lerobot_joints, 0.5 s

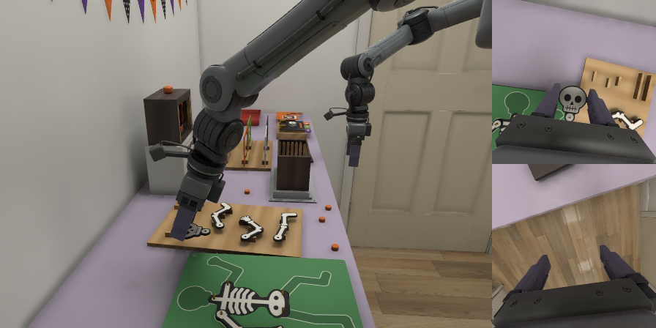R joints 71 4 -108 82 -67 -16 -47, 390 27 23, 0 1 -100, 57 -82 -1, 94. L joints 0 88 -37 82 -35 -8 -59, 368 706 73, 28 23 -93, 63 -78 0, 52. Torso joints 574. Base. Camera -149 1039 441, 66 -65 -37, -70 -71 -1
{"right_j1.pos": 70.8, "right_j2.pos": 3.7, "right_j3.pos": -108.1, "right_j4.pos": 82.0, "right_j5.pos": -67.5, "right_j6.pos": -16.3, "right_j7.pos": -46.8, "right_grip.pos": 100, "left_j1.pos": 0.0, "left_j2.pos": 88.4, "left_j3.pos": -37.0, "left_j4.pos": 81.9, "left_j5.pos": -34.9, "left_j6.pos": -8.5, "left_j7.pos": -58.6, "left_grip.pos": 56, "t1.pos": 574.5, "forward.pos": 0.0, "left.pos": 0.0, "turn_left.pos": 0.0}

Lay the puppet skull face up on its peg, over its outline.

{"right_j1.pos": 70.8, "right_j2.pos": 3.7, "right_j3.pos": -108.1, "right_j4.pos": 82.1, "right_j5.pos": -67.5, "right_j6.pos": -16.4, "right_j7.pos": -46.8, "right_grip.pos": 100, "left_j1.pos": -10.3, "left_j2.pos": 97.2, "left_j3.pos": -52.7, "left_j4.pos": 78.3, "left_j5.pos": -11.0, "left_j6.pos": 4.1, "left_j7.pos": -50.9, "left_grip.pos": 45, "t1.pos": 574.5, "forward.pos": 0.0, "left.pos": 0.0, "turn_left.pos": 0.0}
